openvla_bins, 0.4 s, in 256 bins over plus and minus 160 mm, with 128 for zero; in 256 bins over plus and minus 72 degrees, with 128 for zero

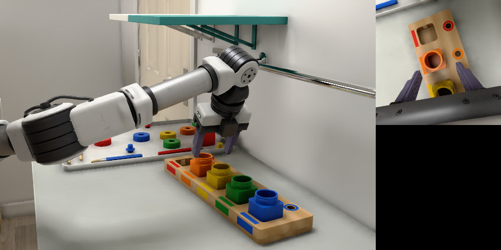R 56 56 971, -18 76 62, 93 -7 36, 69. Base. Camera 402, 1 -97 -26

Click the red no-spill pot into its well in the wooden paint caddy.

109 106 202 119 168 138 167 128 128 128
